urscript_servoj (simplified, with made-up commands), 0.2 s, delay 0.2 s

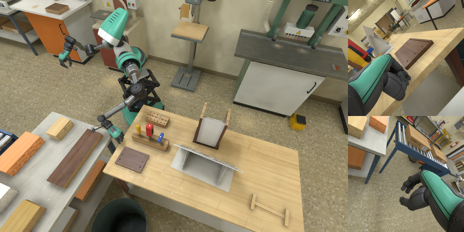R joints 74 24 -33 112 45 -108 31, 537 -82 226, 4 0 -100, 95 31 3, 16, tips 15 31 125, 24 62 126, 6 62 125, -10 40 66, -21 39 59. L joints 78 89 -84 87 -141 97 -62, 359 709 18, -13 31 -94, 38 -86 -33, 0, tips 21 -44 80, 17 -47 124, 6 -44 74, -10 -40 67, -22 -39 60. Torso joints 175. Base. Camera 312 1447 1209, -29 -53 -80, -89 45 3
right: servoj([1.2930, 0.4201, -0.5808, 1.9488, 0.7805, -1.8875, 0.5487])
right: rq_move(213)
right: set_thumb([0.015, 0.031, 0.125])
right: set_index([0.024, 0.062, 0.126])
right: set_middle([0.006, 0.062, 0.125])
right: set_ring([-0.010, 0.040, 0.066])
right: set_little([-0.021, 0.039, 0.059])
left: servoj([1.3576, 1.5569, -1.4735, 1.5229, -2.4536, 1.6847, -1.0826])
left: rq_move(255)
left: set_thumb([0.021, -0.044, 0.080])
left: set_index([0.017, -0.047, 0.124])
left: set_middle([0.006, -0.044, 0.074])
left: set_ring([-0.010, -0.040, 0.067])
left: set_little([-0.022, -0.039, 0.060])
set_torso([0.175])
set_base([0.000, 0.000, 0.0000])

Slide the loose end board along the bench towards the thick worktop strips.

right: set_thumb([0.015, 0.031, 0.124])
right: set_little([-0.021, 0.039, 0.060])
left: servoj([1.3914, 1.5895, -1.4199, 1.5565, -2.4615, 1.7411, -1.1506])
left: set_thumb([0.021, -0.044, 0.081])
left: set_index([0.017, -0.048, 0.125])
left: set_middle([0.007, -0.043, 0.075])
set_base([0.000, 0.000, -0.0005])
